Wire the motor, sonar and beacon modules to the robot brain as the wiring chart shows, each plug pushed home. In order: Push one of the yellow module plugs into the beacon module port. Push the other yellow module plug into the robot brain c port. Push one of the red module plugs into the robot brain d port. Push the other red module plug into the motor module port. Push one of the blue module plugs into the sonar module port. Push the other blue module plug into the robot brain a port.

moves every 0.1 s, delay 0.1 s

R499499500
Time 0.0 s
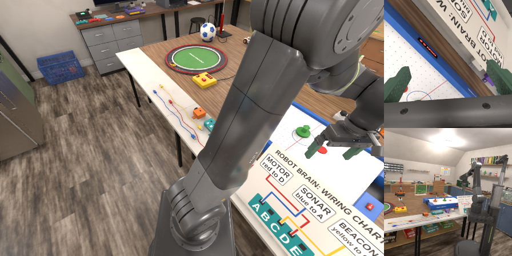C548 R608620323500600500400500504110e532512302

B500503497
B501511489
B502521478
B503532466
B504541456
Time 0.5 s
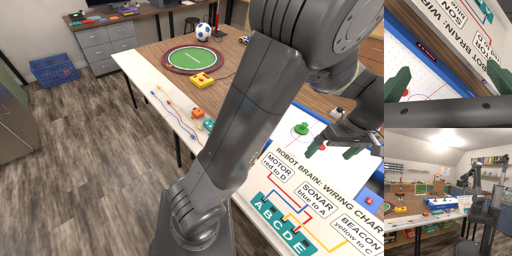C548 R607620324500600500400500504110e530512302

B505549448
R499500500 B506556441
B507561435
B508565432
B509566430
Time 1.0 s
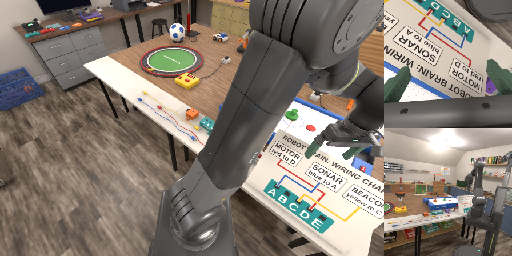C548 R608619324500600500400500504110e534512303

B509566429
B508564431
B507561435
B507556441
B506549448
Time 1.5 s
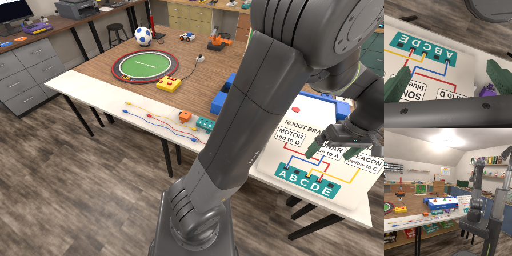C548 R608619323500600500400500504110e532512303

B504541456
B503532466
B502522477
B501511488
hold
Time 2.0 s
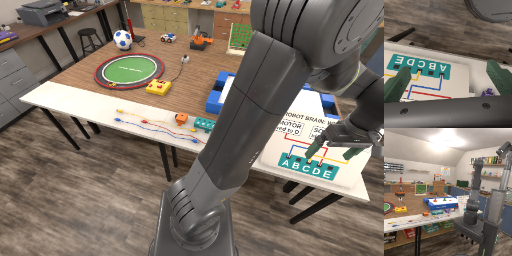C548 R608619323500600500400500504110e533512302

hold
hold
hold
hold
R499501500
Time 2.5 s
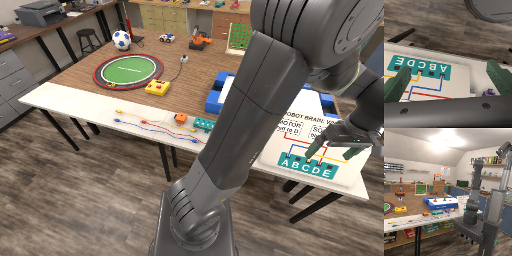C548 R608620323500600500400500504110e532512302

R499505500e500506500
R499511500e499512500
R498516500e499518500
R499521500e500520500
R499526500e503522501
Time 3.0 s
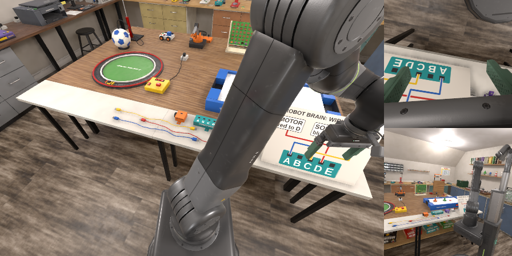C548 R608620323500600500400500504110e532513302

R499525500e502522501
R499521500e500521500
R499519500e499521500
R499520500e500521500
R499520500e500521500
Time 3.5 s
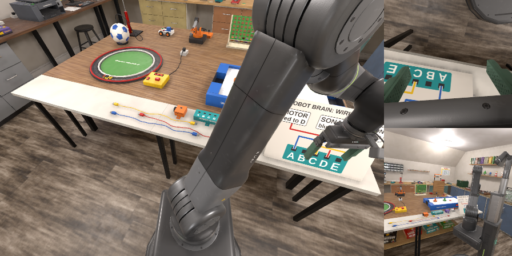C548 R608621323500600500400500504110e533512303

R499520500e500521500
R499521500e500521500
R499521500e500521500
R499520500e500521500
R499520500e500521500
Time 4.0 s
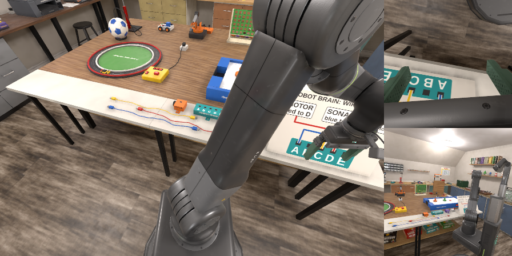C548 R608621324500600500400500504110e533512303

R499521500e500521500
R499520499e500521500
R499519499e499520500
R499519500e500520500
R499517500e499520500
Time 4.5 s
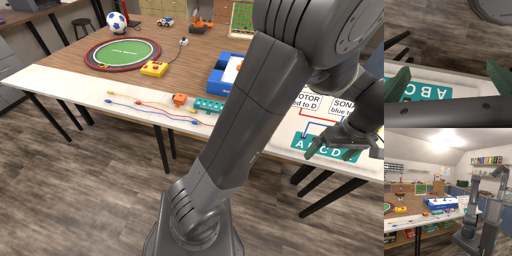C548 R608621323500600500400500504110e533512303

R499512500e497518499
R499506500e498511499
hold
hold
hold
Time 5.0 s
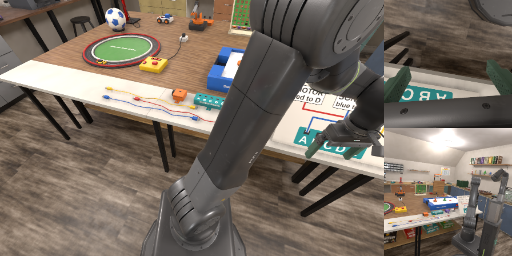C548 R608619323500600500400500504110e532512302

R499500500
R499499500e498503499
Re497506498
Re496508498
Re495510498
Re495512497
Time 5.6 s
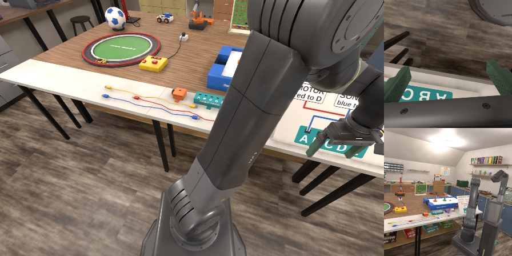C548 R608616323500600500400500504110e530513301

Re494514497
Re493515496
R499499500e493517496
Re493518496
Re493519496
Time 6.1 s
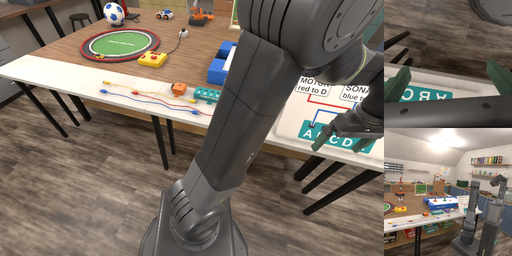C548 R608608323500600500400500504110e527511300

Re493519496
Re494519497
Re495519497
Re495519497
Re495519497
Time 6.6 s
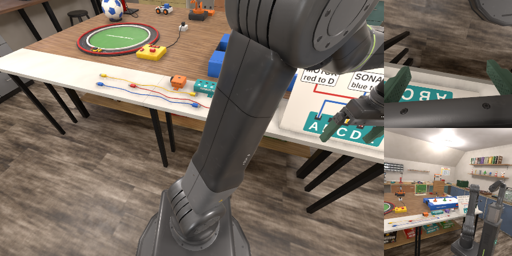C548 R608596323500600500400500504110e523511298

Re496519498
Re497519498
Re497519498
R499500500e497517499
Re498514499
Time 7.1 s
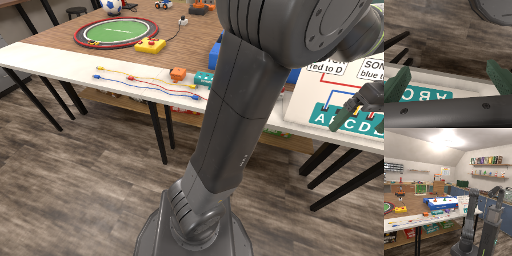C548 R608586323500600500400500504110e521509297

R499500500e499511499
Re499509500
hold
hold
hold
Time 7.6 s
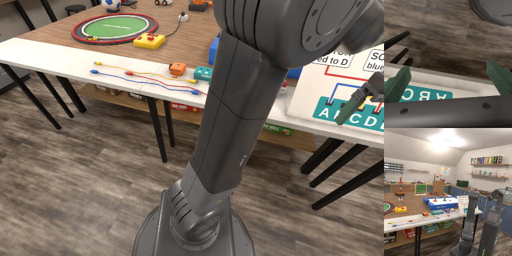C548 R608580323500600500400500504110e520509296

hold
R491502507498497499460
R481503515497494497460
R469504524495491496460
R461505530493488495460
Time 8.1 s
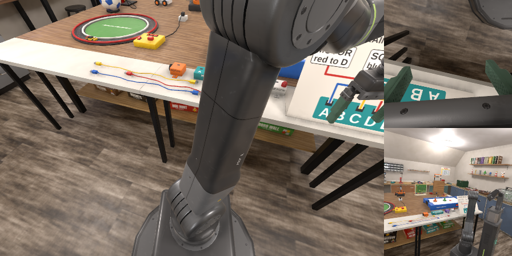C548 R603581328503600497400503498095e517509296

R456506535491487494460
R454506536491486494463
R453506537491485494500
R453506537491485494500
R453506538492486495500
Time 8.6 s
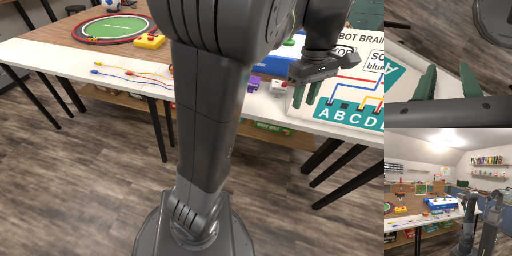C548 R579584347517597482405511471033e507507293

R454507538492486495500
R454507538492486495500
R454507539491486495500
R455508540491486495500
R456508540492486495500
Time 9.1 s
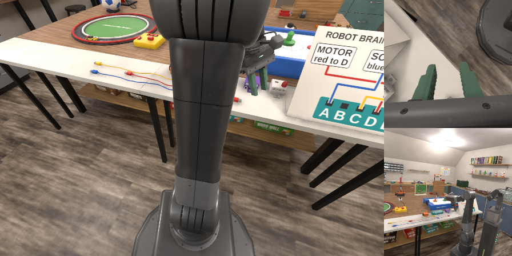C548 R554588368534590473418514445033e505508300

R456508540492486495500
R456508541492487495500
R456509542492487495500
R457510542492487495500
R457510542492487495500
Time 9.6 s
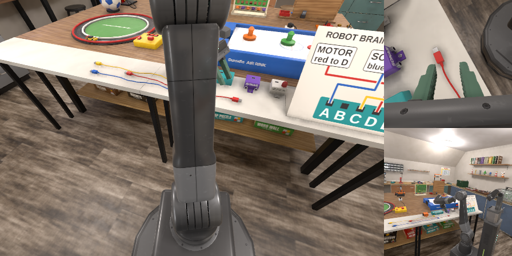C548 R530592390550581471436512424033e499512319

R458510542492487495500
R458510542492487495500
R460510541492487495500
R465511535493488496500
R472511527494490496500
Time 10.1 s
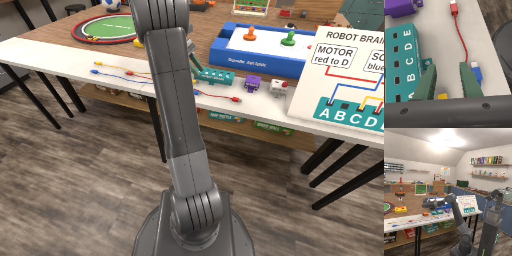C548 R507598413565571473458504409033e485524342

R484511516496493497500
R495512507497495498500
R501507501
R501502499
hold
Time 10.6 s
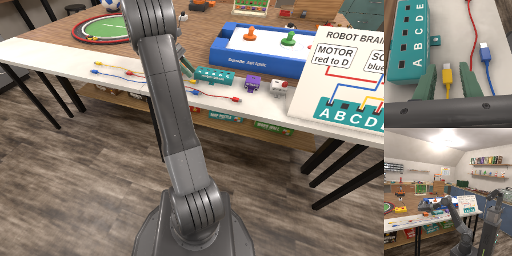C548 R501603419570566475467500406033e478531350

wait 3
R501499499
hold
R501499499
hold
hold
R502507499500499500492
R504514500
R503517501
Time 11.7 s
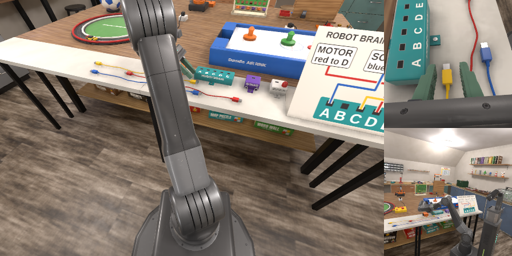C548 R502605419571567476468500405033e478531350

R502515500501500501500
R501512499
R501509499
hold
hold
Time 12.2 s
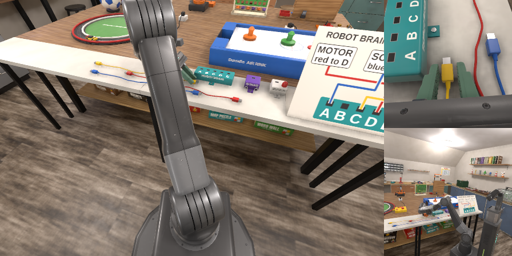C548 R503612419570567476468500405025e478533352

R500499499500500500475
hold
hold
hold
hold
hold
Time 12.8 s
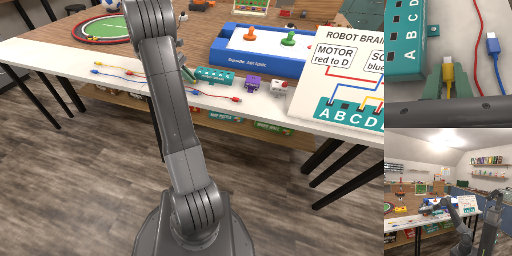C548 R502612419570567476468500405016e478533352

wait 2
R501488499503502501500
R502477499506505503500
R509473495510508505500
R518477491513511507500
R530483486517514509500
R538489483520516510500
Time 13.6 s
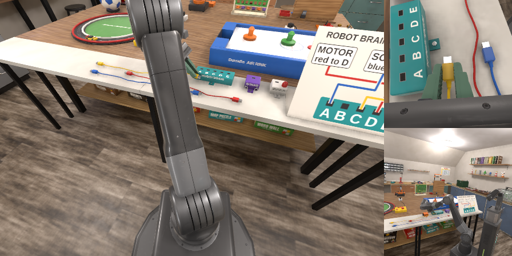C548 R506602418563575479457510410016e483527345

R542492482521516510500
R542492482521516510500
R541492483521517510500
R540491483521517510500
R540491483521517510500
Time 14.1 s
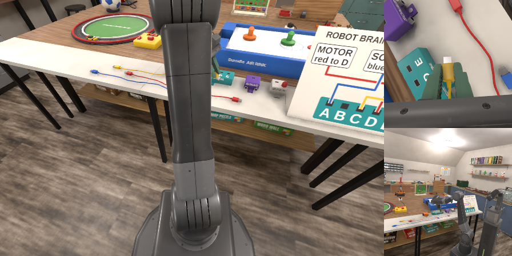C548 R528598409542590495429530437016e498514325

R541491483521517510500
R542491484521517510500
R543491486521517510500
R545492489521517510500
R547493493521517510500
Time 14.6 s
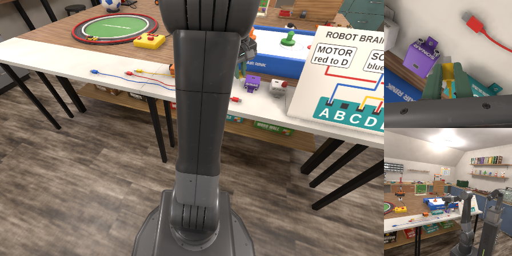C548 R553593400525594524407530480016e506509304

R548495497521517510500
R549496502521517509500
R547498507520516509500
R543500510518514508500
R536502510515512506500
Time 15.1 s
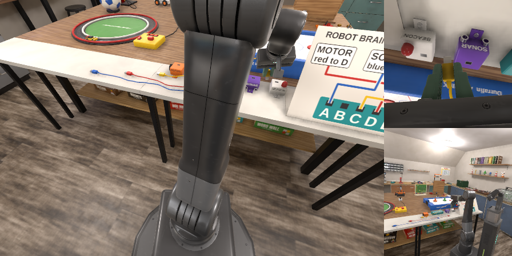C548 R579591401520583552403512519016e513509305

R527504509511509505500
R516506509508506504500
R508507509505504502500
R502505505
hold
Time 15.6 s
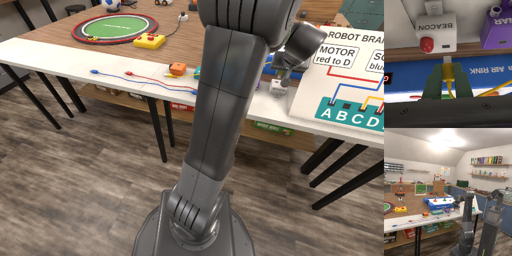C548 R590594406522576562405501533016e517511309

R499499500
hold
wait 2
R499499499
R498499499
hold
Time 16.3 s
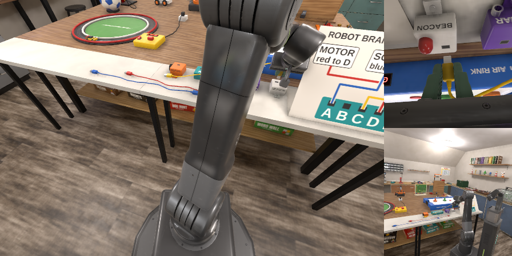C548 R590595406522575562406501533016e517511310

hold
hold
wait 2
R501504501501500501500
R503509503
R503511503501499500500
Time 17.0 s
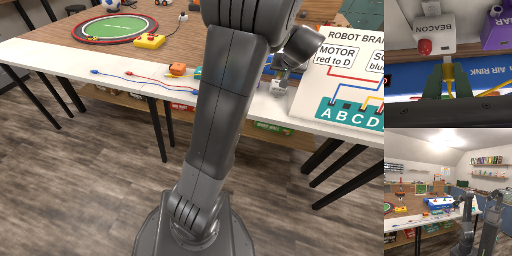C548 R590596407521575562406499533016e518511310

R502510502
R501509501501500501500
R500509500
R499509500
R499509500
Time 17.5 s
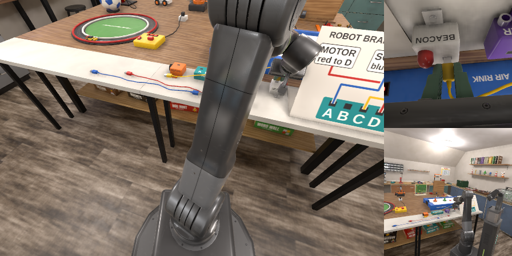C548 R591601408521574564405499532016e521512313

R499510500
R499511500
hold
R499508500
hold
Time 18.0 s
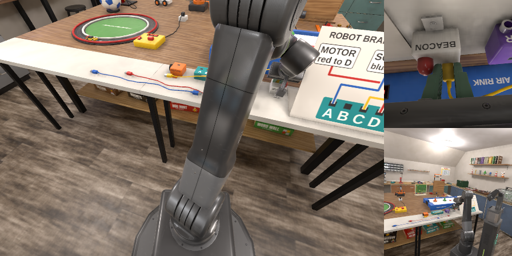C548 R591603408521574564405499532016e521512314

hold
R500502500
R500498500
hold
R499497500
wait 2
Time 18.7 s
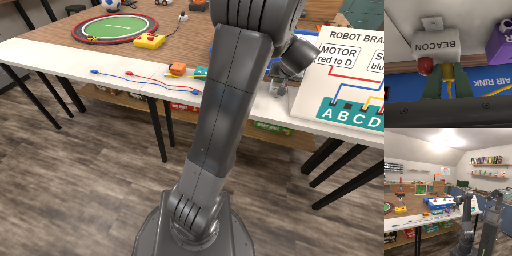C548 R591603407521575563405499532016e521512314

R500498500500500500510
R500498500500500499505
hold
R499498500501500500500
R501498499
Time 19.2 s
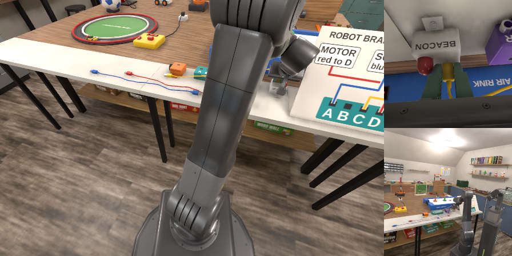C548 R590603408521575563405499532021e521512314

hold
hold
hold
R497493490
R493487482500500500513
R485484476499502502500
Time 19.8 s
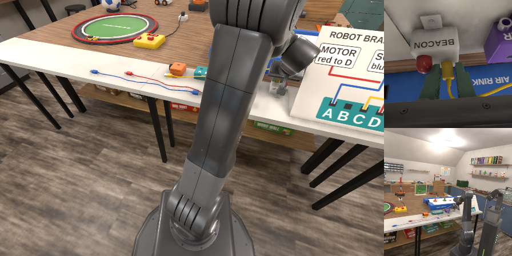C548 R590601406520575563405498532020e519511310

R477484478497504504500
R465489487494507509500
R456495497491511514500
R447499502490513518500
R442499502489515520500
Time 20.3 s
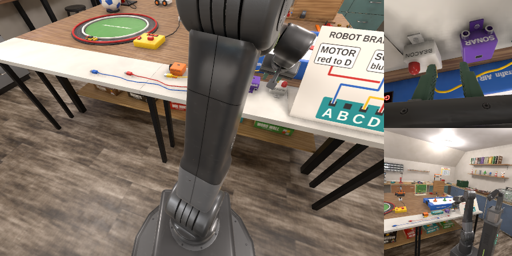C548 R575596399516582555410489542033e511509302

R440498502488516520500
R440499503488515520500
R440499505489515521500
R439499508489516522500
R439500511488516522500
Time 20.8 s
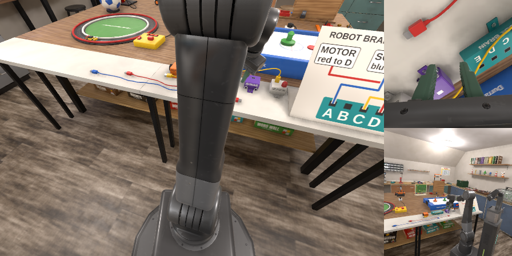C548 R544595401497594535434472570033e507508302

R440501514488515522500
R440502517489515522500
R440503521489515521500
R442503526489515521500
R443504530489516522500
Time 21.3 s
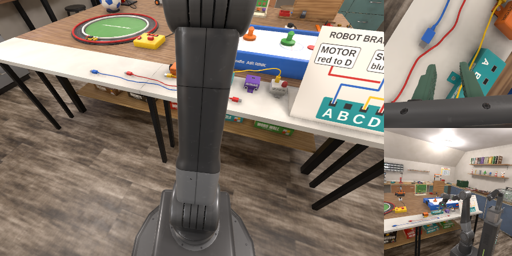C548 R508596410466592518474472592033e505511316

R445505533489516522500
R447506535489515522500
R451506535490514520500
R456506532491513518500
R465506526493512515500
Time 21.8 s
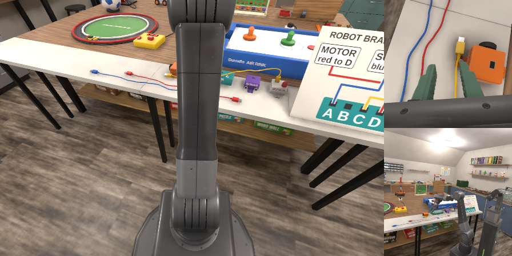C548 R480599428438578514509489599033e503519335

R475507519495509513500
R487508511497506509500
R496509504498505506500
R500505500
hold
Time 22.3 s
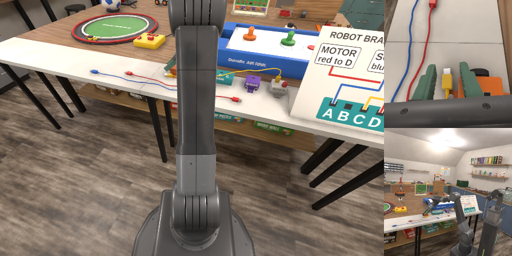C548 R471604434428568516522500597033e502522341

hold
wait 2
R502506498500501500491
R504513496500503500500
R505519496
R505525495498502499500
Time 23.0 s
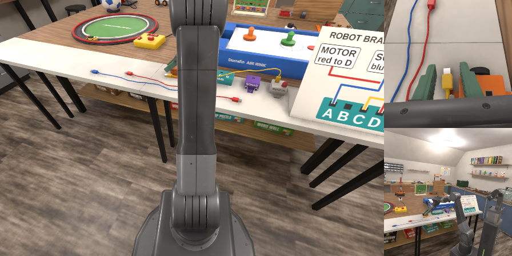C548 R471604435427566520525498597034e503522341

R505529495
R500501501500500500500
R500501501499500500500
R500501499498500498503
R500501498497500498500
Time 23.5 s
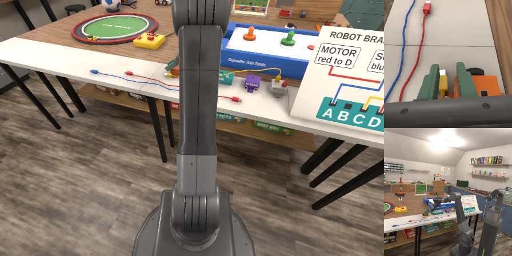C548 R472604436424560526526492596024e504521340

hold
hold
R500500498
R500500499499500499495
R499500499498500496500
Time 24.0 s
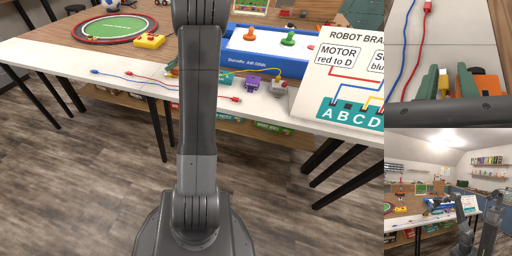C548 R472604436425562524526494596027e504521340

R497500499497500491500
R495500498495500485500
R493499497493500481500
R492498498492501477500
R494497499491501474500
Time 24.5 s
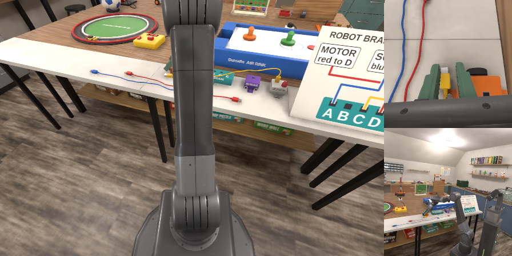C548 R470604435440577519525496597022e499521338

R495497499491501475500
R496498499492501477500
R497504498494501481500
R498512498496500485500
R500517499497500491500
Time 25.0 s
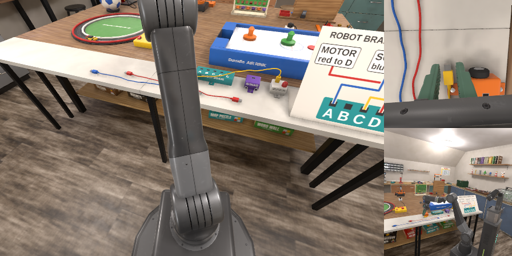C548 R468604435478597506526500596022e488523342

R500518499498500495500
R501516499
R500513499500500500478
R501507499
hold
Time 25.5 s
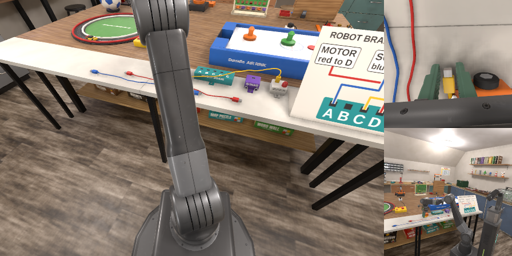C548 R468613435487599503526500596022e485526345

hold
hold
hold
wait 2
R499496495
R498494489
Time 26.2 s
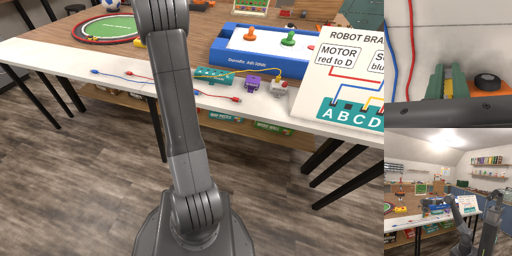C548 R468614435487599503526501596011e485526345

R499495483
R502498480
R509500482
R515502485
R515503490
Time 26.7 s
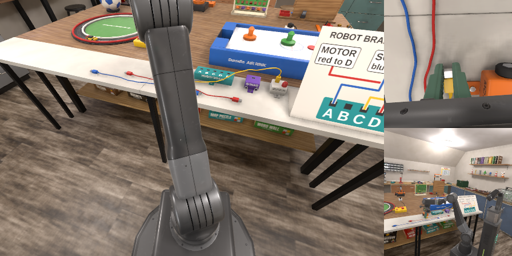C548 R470613426487599503526500596011e486522338

R511503494500500500515
R506502497
hold
hold
R500498500500500500507
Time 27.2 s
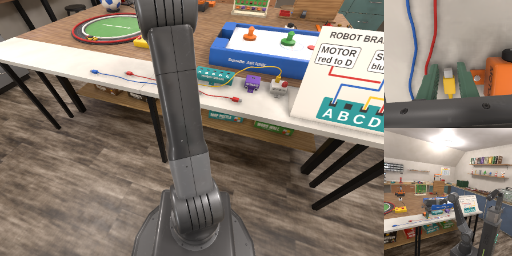C548 R473614424487599503526500596026e488520336

R500491499501500503500
R500485499502500507500
R502483499504500512500
R504485499505500517500
R506489498505500521500
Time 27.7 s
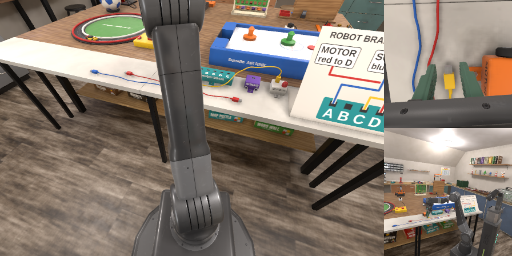C548 R474608424470595508526500596033e493518332

R507492497506500524500
R507493497507500523500
R507493497506500521500
R505494498505500518500
R505496498503500514500
